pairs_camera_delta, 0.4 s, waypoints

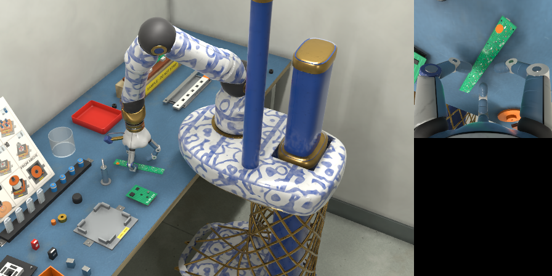R -225 80 1859, 1 77 64, 29 -61 73, 44, tips 0 -30 133, 26 15 133, -26 15 133. Base. Camera 1275, 0 -77 -64

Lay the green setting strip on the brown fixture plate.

position x=+0 y=+12 z=+10 rotation rx=+0.0 ry=-0.1 rz=+0.1 grip=-1 thumb thumb_x=+0 thumb_y=+0 thumb_z=+0 index index_x=+0 index_y=+0 index_z=+0 middle middle_x=+0 middle_y=+0 middle_z=+0 | base forward=+0 left=+0 turn_left=+0.0
